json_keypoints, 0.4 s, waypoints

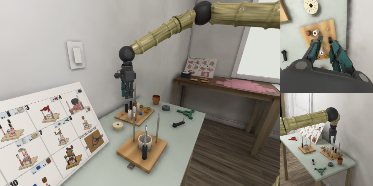R 844 -469 144, -1 1 -100, 52 -85 -1, 32. Base. Camera 769 244 423, 0 -94 -35, -100 -1 3
{"arm": {"points": [845.2, -470.2, 263.6, 830.8, -446.6, 144.0, 857.9, -491.0, 143.3]}, "base": [0.0, 0.0, 0.000]}

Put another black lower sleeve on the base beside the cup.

{"arm": {"points": [851.0, -489.8, 236.2, 837.3, -467.3, 116.3, 864.7, -511.4, 116.2]}}
